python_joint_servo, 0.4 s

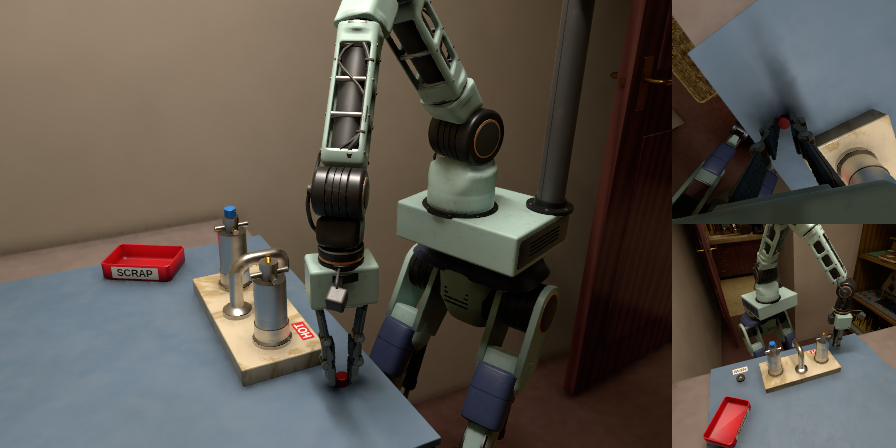R joints 9 35 26 114 -24 37 157, 464 91 39, -1 0 -100, 82 -57 0, 20. Torso joints 364. Base. Camera 992 601 581, -66 -65 -39, -70 71 0
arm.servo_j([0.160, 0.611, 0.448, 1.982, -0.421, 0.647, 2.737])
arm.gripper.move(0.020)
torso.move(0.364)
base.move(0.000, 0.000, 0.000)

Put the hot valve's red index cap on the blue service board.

arm.servo_j([0.157, 0.614, 0.443, 1.984, -0.423, 0.640, 2.737])
arm.gripper.move(0.033)
